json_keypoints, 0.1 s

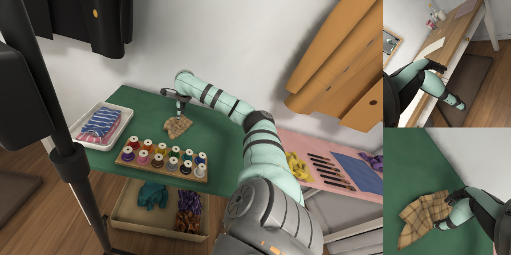R 512 -573 77, -18 10 -98, 46 -87 -18, 53, tips 13 6 105, 18 71 106, 3 72 105. L 666 220 168, 0 0 -100, -99 -16 0, 81, tips 13 10 103, 18 -89 104, 3 -89 105. Base. Head -55 30. Camera 213 -75 497, 31 -71 -63, -78 -57 26
{"right": {"points": [533.8, -586.0, 194.5, 495.6, -541.6, 83.5, 529.0, -605.4, 70.6], "thumb": [12.8, 6.2, 104.8], "index": [17.9, 71.5, 105.6], "middle": [3.3, 72.4, 105.5]}, "left": {"points": [666.6, 220.3, 287.9, 616.7, 211.8, 168.1, 716.0, 228.2, 167.8], "thumb": [12.7, 10.3, 103.3], "index": [17.8, -89.0, 104.3], "middle": [3.4, -89.5, 105.3]}, "base": [0.0, 0.0, 0.000], "head": [-0.961, 0.522]}

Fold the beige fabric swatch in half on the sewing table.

{"right": {"points": [522.6, -587.6, 193.6, 491.6, -542.2, 80.8, 518.6, -609.6, 70.2], "thumb": [12.9, 6.1, 104.8], "index": [17.8, 71.7, 105.6], "middle": [3.3, 72.6, 105.5]}, "left": {"points": [666.6, 220.1, 287.9, 616.8, 211.7, 168.0, 716.0, 228.0, 167.8]}}
